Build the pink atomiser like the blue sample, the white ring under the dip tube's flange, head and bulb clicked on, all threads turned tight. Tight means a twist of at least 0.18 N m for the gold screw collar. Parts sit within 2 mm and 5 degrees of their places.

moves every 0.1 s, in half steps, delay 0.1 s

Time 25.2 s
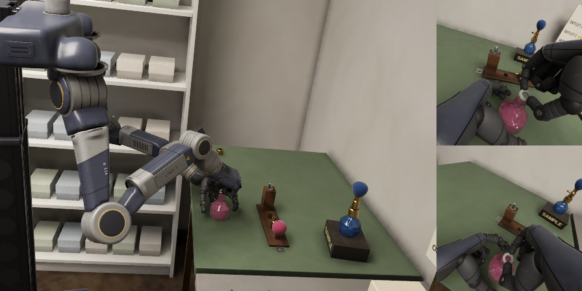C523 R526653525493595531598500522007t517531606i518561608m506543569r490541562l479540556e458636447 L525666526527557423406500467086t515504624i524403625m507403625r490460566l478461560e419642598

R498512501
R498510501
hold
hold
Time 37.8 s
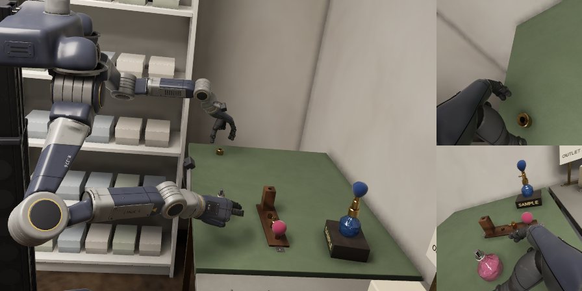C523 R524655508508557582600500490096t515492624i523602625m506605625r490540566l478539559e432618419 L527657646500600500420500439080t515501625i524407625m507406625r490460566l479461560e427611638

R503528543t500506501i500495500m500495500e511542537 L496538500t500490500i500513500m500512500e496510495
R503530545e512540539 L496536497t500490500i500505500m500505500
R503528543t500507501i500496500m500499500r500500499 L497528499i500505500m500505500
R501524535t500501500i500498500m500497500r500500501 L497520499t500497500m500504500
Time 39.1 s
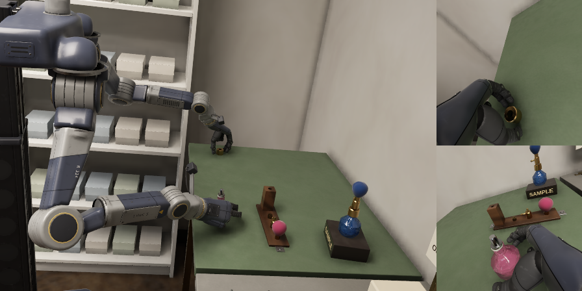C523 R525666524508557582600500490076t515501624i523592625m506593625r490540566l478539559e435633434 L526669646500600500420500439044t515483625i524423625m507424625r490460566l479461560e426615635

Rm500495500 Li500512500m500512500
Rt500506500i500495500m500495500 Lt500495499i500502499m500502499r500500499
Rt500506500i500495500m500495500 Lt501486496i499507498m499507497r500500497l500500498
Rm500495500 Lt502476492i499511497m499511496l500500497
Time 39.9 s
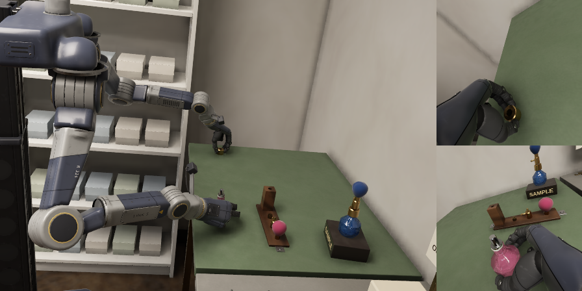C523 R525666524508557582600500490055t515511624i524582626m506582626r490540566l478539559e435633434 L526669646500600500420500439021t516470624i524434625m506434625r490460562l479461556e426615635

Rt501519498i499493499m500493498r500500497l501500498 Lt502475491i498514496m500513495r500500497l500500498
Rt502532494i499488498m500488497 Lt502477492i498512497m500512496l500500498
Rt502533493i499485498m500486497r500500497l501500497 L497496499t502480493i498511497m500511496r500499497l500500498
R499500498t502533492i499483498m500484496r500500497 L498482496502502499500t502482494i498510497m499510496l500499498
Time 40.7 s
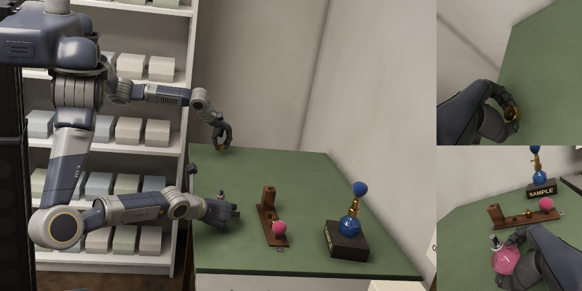C523 R525666524508557582600500490052t516514624i524581625m506581625r490540560l479539555e435632434 L526661638505600502419506441022t515471624i524434625m506434625r490459557l479459552e424616635

Rr500501497l500501498 L495466405511508473500t502483495i499509498r500499499l500499499e475534479
L493468401511508471500t502481494i499509497m500509497e476540472
L495470401507508472500t502482494r500499499e483540468
Rr499501499l500501498 L496472402501508479500m500508497e497530470
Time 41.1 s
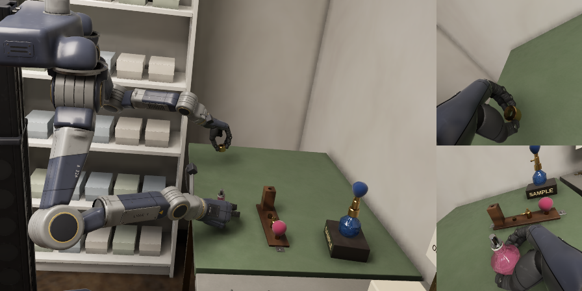C523 R525666524508557582600500490052t516514624i524581625m506581625r490541558l479540553e435632434 L526654620524597508419525446022t515471624i524434625m506434625r490458556l478458551e419622631

L498474402498510487500t502483495i498509498e513518476
L498476402497510495500t502482494m500509497e528508480
Rr500501499l500501499 L498478402497510499500t502481494i498510498e540504481
L500476402496510500500e546500480
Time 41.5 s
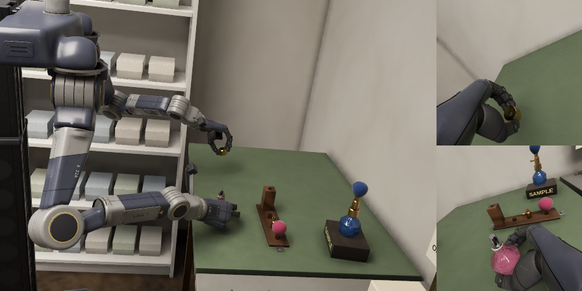C523 R525666524508557582600500490052t516514624i524581625m506581625r490542557l478541551e435632434 L525648596533594505418531453022t515471624i524434625m506434625r490457556l478458551e423627625

L500476401496510500500e549498477
L498478402496512500500t502483495e550496474
L498480402494512501500t502484495i499509497m500508497e553496473
L498480402495510503500t501485495e558492468
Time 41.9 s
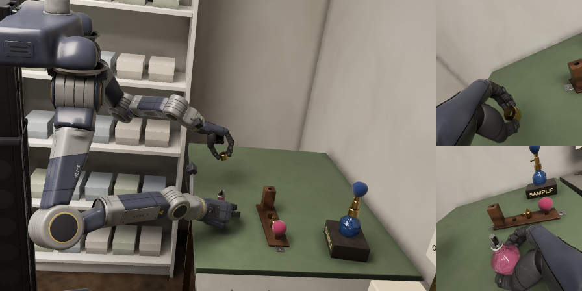C523 R525666524508557582600500490052t517514624i524581625m506581625r490542556l478542551e435632434 L525644577533594500414529458022t515471624i523434625m506434625r490457556l478458551e431626621

L500480402495510504500t501486496e564486461
L502482402497510512500t501485496i499508498e575476453
L501486400499510522500t502482495i498509497e585464442
L503486399505508529500m500508497e590456429
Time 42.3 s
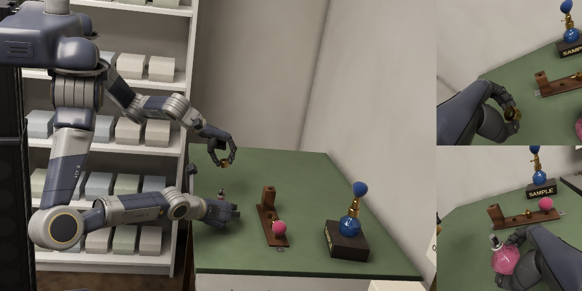C523 R525666524508557582600500490052t517514624i524581625m506581625r490542556l478542551e435633434 L526640554525597495409522463022t515471624i524434625m506434625r490457556l478458551e446623612

L503486399506508531500e585450418
L501490400506508526500e568454415
L501496409505506520500e550460419
L498510435503504512500
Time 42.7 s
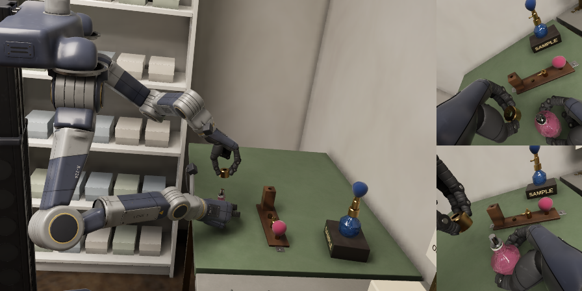C523 R525666524508557582600500490052t517514624i524581625m506581625r490542556l478542551e435632434 L526639530502600499405502470022t515471624i523434625m506434625r490457556l478458551e466611591

L498516463503502505500
L498512486t502481494m500509497
hold
L498500501
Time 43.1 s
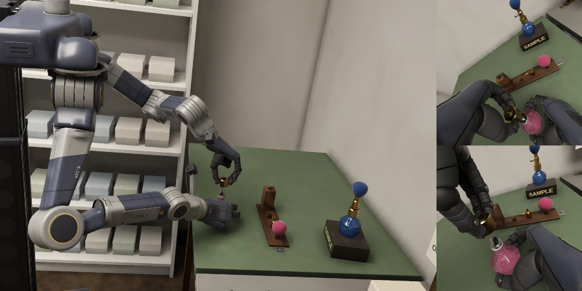C523 R525666524508557582600500490052t517514624i524581625m507581625r490542556l478542551e435632434 L525641525500600500404500470022t515471624i523434625m506434625r490457556l478458551e467610586

hold
L498500501
Rt500532492m499484497r500501499 L499508503
L499518503497500499500
L499530503
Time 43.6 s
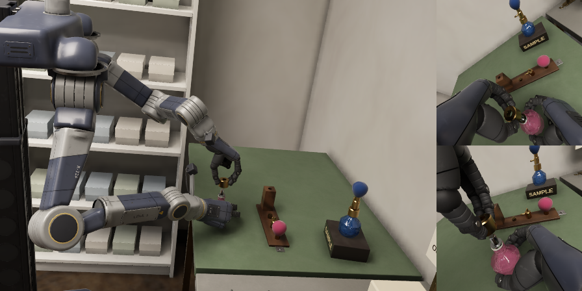C523 R525666524508557582600500490052t516514624i524581625m506581625r490543556l478542551e435632434 L526642525500600500404500471022t515471624i523434625m506434625r490457556l478458551e467611586

L498536501
L498530501
L498522501
L499516503
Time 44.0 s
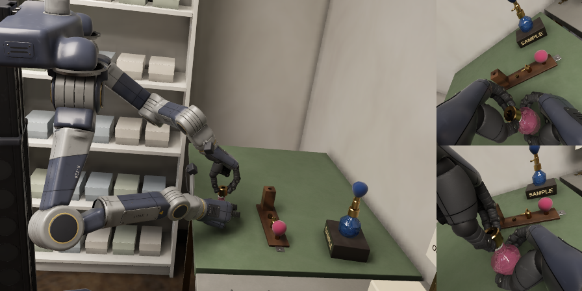C523 R525666524508557582600500490052t516514624i524581625m506581625r490543555l478542550e435632434 L526649525500600499404500471022t515471624i523434625m506434625r490457556l478458551e465614586

L499514503
L496510502
Lt502481494i499510497
Lt502480494i499511497m500510496
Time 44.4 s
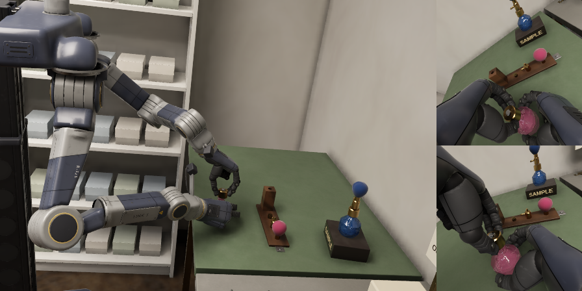C523 R525666524508557582600500490052t516514624i524581625m506581625r490543555l478542550e435632434 L526651525501600499404500471022t515471624i523434625m506434625r490457556l478458551e464615586

Li499512497m500511496
L498506501
L498494501
L496480502
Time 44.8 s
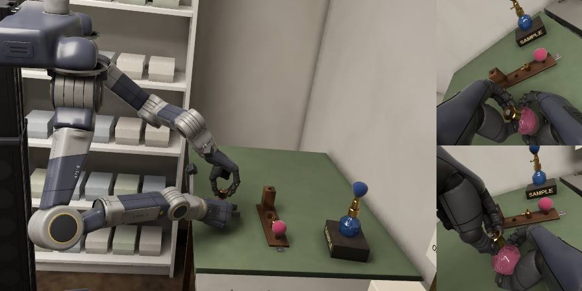C523 R525666524508557582599500490052t516514624i524581625m506581625r490543555l478542550e435632434 L526651525500600499404500470021t515471624i524434625m506434625r490457556l478458551e464615586

L498470501t502481494i498510497m500509496
L498466501t502483495i498509497m500508497e512482501
L498478501t502484496i498508498m500507498
L496492502t502485496i498507498
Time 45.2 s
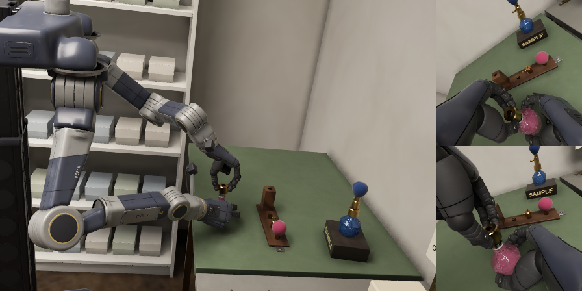C523 R525666524508557582600500490052t516514624i524581625m506581625r490543555l478542550e435632434 L526646525500600499404500470022t515471624i524435625m506434625r490457556l478458551e466613586

Lt502486496
Rt499532492m500484497 L498498501i499507498m501506497
Lt502488497
L500500500502500499500m500506498
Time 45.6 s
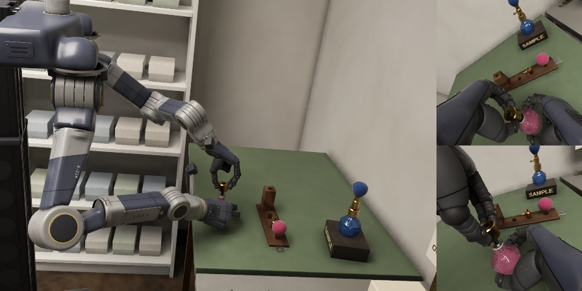C523 R525666524508557582600500490052t516514624i524581625m506581625r490543555l478542550e435632434 L526645525500600499404500470022t515472624i523434625m506434625r490457556l478458551e466612586

L500504500t501487496
L498512501t501485496
L496520502
L499522503
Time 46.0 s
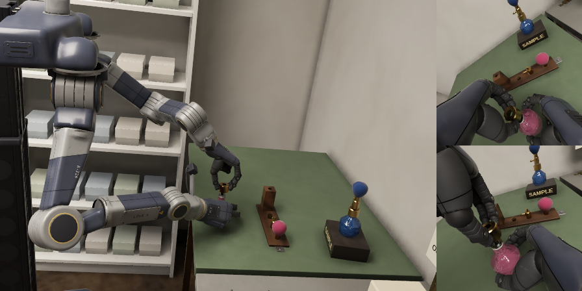C523 R525666524508557582600500490052t516514624i524581625m507581625r490543555l478542550e435632434 L526647525500600500404500470022t515471624i523434625m506434625r490457556l478458551e465613586

L499522503
L498518501
L496518502501500502500
Lt503485496i499508498m500508497
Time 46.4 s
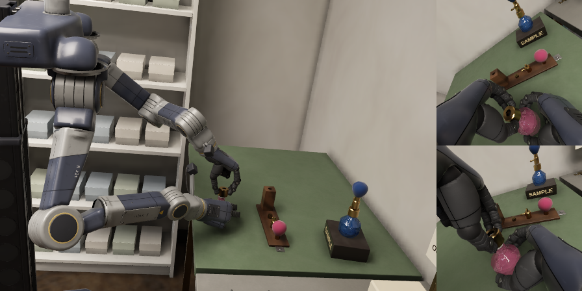C523 R525666524508557582599500490052t516515624i524582625m507581625r490543555l478542550e435632434 L526650525501600500404501470022t514471624i523434625m506434625r490457556l478458551e465614586

hold
Lt503484496m500508497
Lt503483495i498509497
L496510502
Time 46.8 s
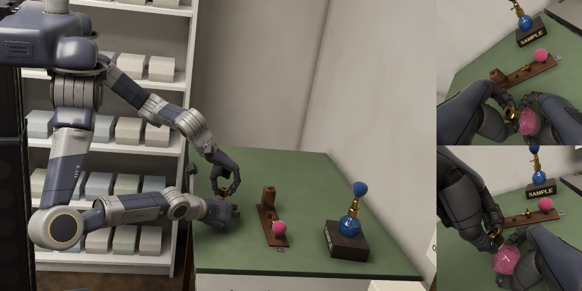C523 R525666524508557582599500490052t516515624i524582625m507581625r490543555l478542550e435632434 L526650525501600500404501470022t515471624i524435625m506434625r490457556l478458551e465614586

L496496502
L496480502t502481495m500509497
L497468499t502480493i499510497
L497464499
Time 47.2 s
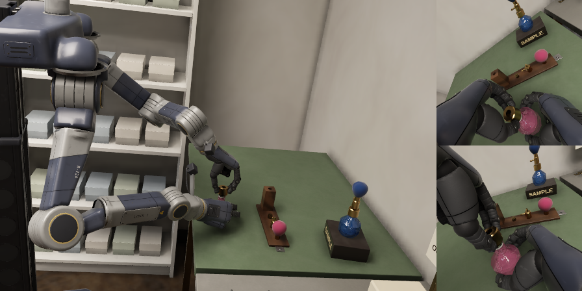C523 R525666524508557582600500490052t516514624i524581625m507581625r490543555l478542550e435632434 L526646525500600500404500471022t516471624i523435625m506434625r490457556l478458551e466613586

L498478501t502481494
hold
hold
Lt501483495i498509498m500508497
L496498502502500499500
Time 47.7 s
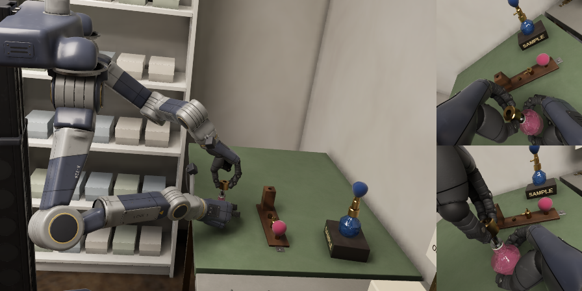C523 R525666524508557582600500490052t516514624i524581625m507581625r490543555l478542550e435632434 L526644525500600500404500470022t516471624i524435625m506434625r490457556l478458551e466612586

L496500500506500495500
L495500498509500491500e505494496
L494500496512500492500t501484495i499508497
L495502498512500492500t501485496
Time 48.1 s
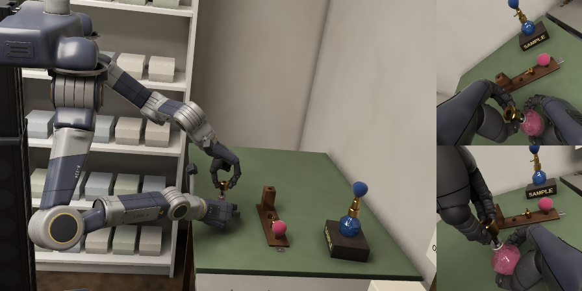C523 R525666524508557582600500490052t516514624i524581625m507581625r490543555l478542550e435632434 L526644525503600504405504471022t515471624i523434625m506434625r490457556l478458551e467611585

L496516500m500507497
L496530502t501484495
L499530503t501481495i499509498m500508497
L499522503t501480494
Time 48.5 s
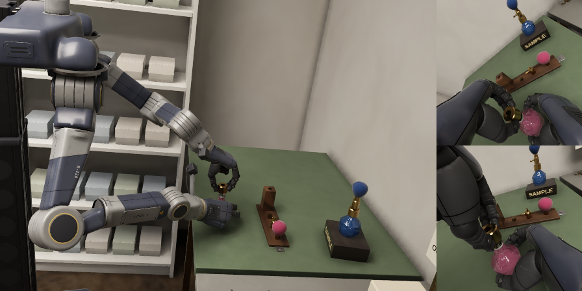C523 R525666524508557582600500490052t516514624i524581625m507581625r490543555l478542550e435632434 L525648525507599510405509471022t515472624i523435624m506434625r490457556l478458551e466613584

L498516501t502479494i499510498m500509497
L498512501t502480494
L498508501t502482495i498509497m500508497
Lt501485495i498508497
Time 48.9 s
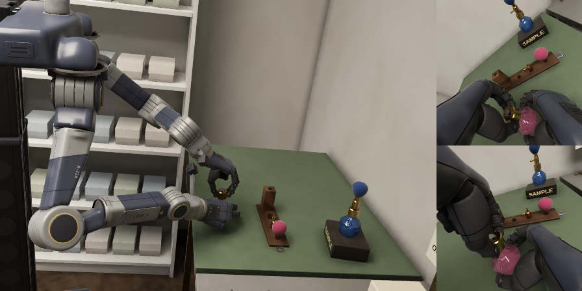C523 R525666524508557582600500490052t516514624i524581625m507581625r490543555l478542550e435632434 L525652524506599509405509471022t515471624i524435625m506434625r490457556l478458551e465614584

Lt501486496i498507498m500506498
Lt501487497
L496500502500508500500t502485496i499507498m500507498
Rt501532492 L497500504500546500500e491502551
L497500504500586500500t501486496m500506498
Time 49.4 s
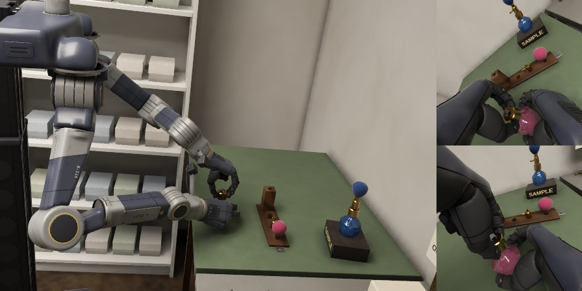C523 R525666524508557582600500490052t516514624i524581625m507581625r490543555l478542550e435632434 L525652524507599509404509473022t515472624i523435625m506434625r490457556l478458551e465614584

L495502504500604500500e473498601
L497502504500606500500t500487497
L496500502500596500500t500486496i499507498
L496500502498584501500
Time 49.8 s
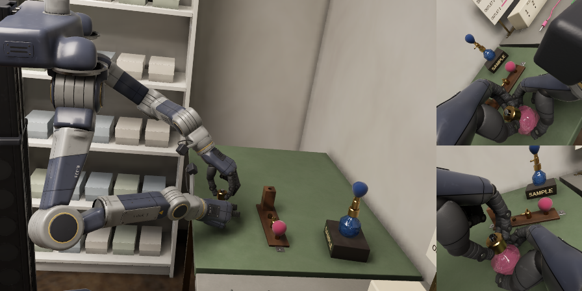C523 R525666524508557582599500490052t516514624i524581625m507581625r490543555l478542550e435632434 L525652525511599503414508550022t516472624i523435625m506434625r490457556l478458551e460612607

L499502503498578501500
L499500503498574501500t501485496m500507497
L499500503498572501500
L501502502498574501500i499508498
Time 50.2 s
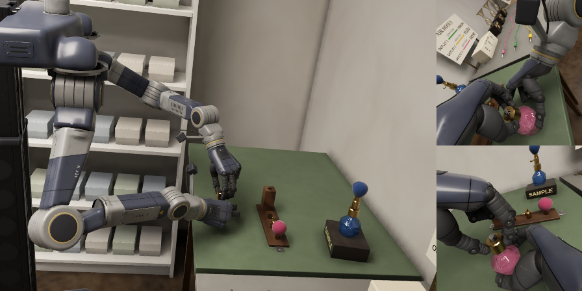C523 R525666524508557582599500490052t516514624i524581625m507581625r490543555l478542550e435632434 L525652525510599496456508589022t515472624i523434625m506434625r490457556l478458551e462607610

L501502502500580500500t501484495m500508497
L500500500500584500500t501483495
L497500499498560501500i499509498
L497500499498526501500e514486478
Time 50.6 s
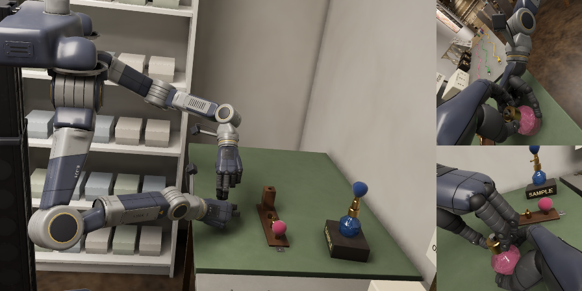C523 R525666524508557582599500490052t516514624i524581625m507581625r490543555l478542550e435632434 L526652525507599492506508599022t515471624i523434625m506434625r490457556l478458551e467604602

hold
hold
Lt500486496i499507498m500506498
L497500499500492500500t500494498i499503499m500503499
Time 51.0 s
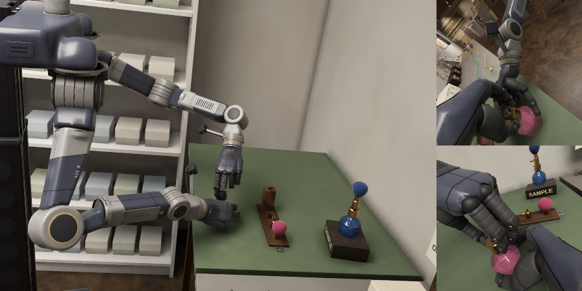C523 R525666524508557582599500490052t516514624i524581625m507581625r490543555l478542550e435632434 L526652525506599490517509598022t515472624i524435625m506434625r490457556l478458551e469602600

L497502499500462500500t500501500i500499500m500499500
L498504501500432500500t501501500i500498500m500498500
L496504502500420500500t501502500i500496500m500497500
L496502500499420498500t501503500i500497500m500497500e467526533
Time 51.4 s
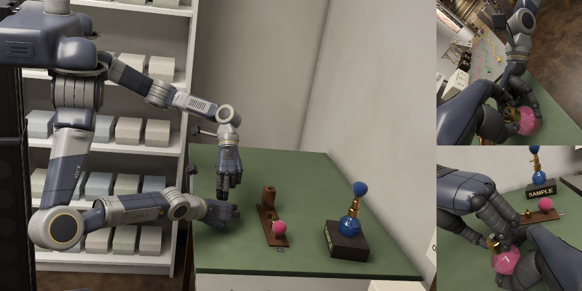C523 R525666524508557582600500490052t516514624i524581625m507581625r490543555l478542550e435632434 L526653525508599493490508599025t514474624i524433625m506433625r490457556l478458551e465605606

L496500497499422498500i500498500m500497500e468544506
L498498496500420500500
L500500500500418500500t500501500m500499500r500502503l500501501
L500500500499418498500t500501500i500499500r500502506l501502505
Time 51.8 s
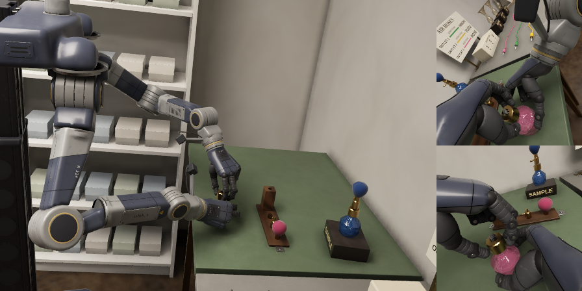C523 R525666524508557582600500490052t516514624i524581625m507581625r490543555l478542550e435632434 L525653525511599498436508576031t515476624i524431625m506429625r490457556l478458551e458613609

L500502500500408500500r500501504l500502504
L500502500502394499500r500499505
L500502500502388499500r500500505l501502503
L500502500502394499500e534486393
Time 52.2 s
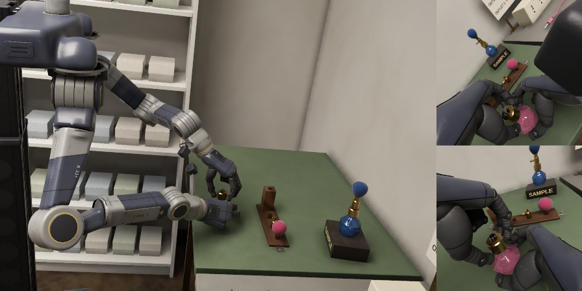C523 R525666524508557582600500490052t516514624i524581625m507581625r490543555l478542550e435632434 L526654525509599506401509507032t515477624i524430625m506429625r490459562l478460555e460619590

L498502501503432501500r500501503l501501503
L496500502503474501500
hold
Ll500499501
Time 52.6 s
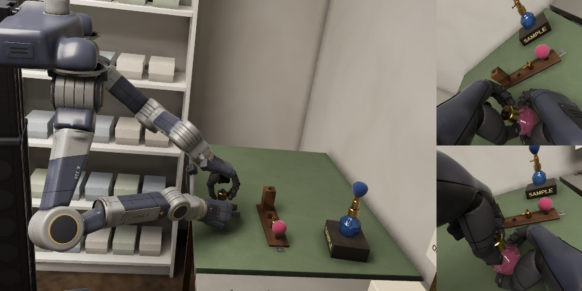C523 R525666524508557582600500490052t516514624i524581625m507581625r490543555l478542550e435633434 L526654525506599509406509467033t515477624i524430625m506429625r490460565l479462558e463617581

L498500501
hold
Lt500496500i500504500m500504500l500500501
hold
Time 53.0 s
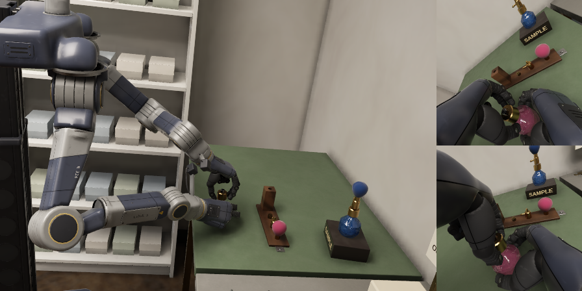C523 R525666524508557582600500490052t516514624i524581625m507581625r490543555l478542550e435633434 L526654525506599510406509467032t515477624i524430625m506429625r490460566l479461559e463617581

Lt500496500m500504500
Lt500498500i499500500m501500500
L499498503500522500500t501486496i499505498m500505498r500500499l500499499
L499500503500564500500t502475492i498511497m500510496r500500497l501500497
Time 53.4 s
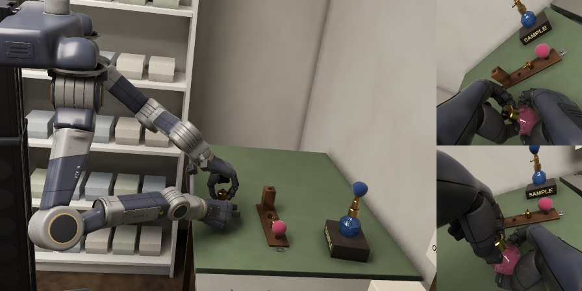C523 R525666524508557582600500490052t516514624i524581625m507581625r490543555l478542550e435633434 L526654525506599510406509467026t515474624i524433625m506433625r490460566l479461560e463617581

L497500504500598500500t503471489i499513496m499512495e471512598
L497498504499610498500t503469488i499514496m499513495r500500497l501499497
L497498504497606499500t503467486i498516495m499514494r500500497l501499497e479486587
L497498504498594501500t503467486m500515494
